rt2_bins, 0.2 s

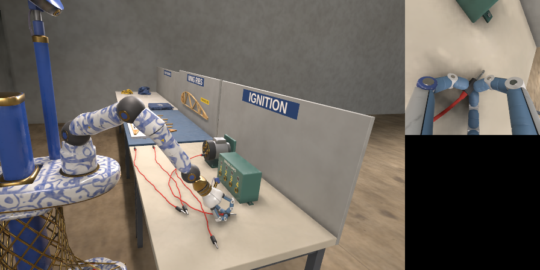R 637 -334 10, 64 -15 -75, 15 -94 31, 12, tips 0 -16 131, 9 5 129, -12 10 132. Base. Camera 198 -1091 625, 35 89 -30, 93 -35 7

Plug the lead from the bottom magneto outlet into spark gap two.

0 129 131 143 128 128 129 255 128 129 128 129 128 130 129 127 128 128 128 128
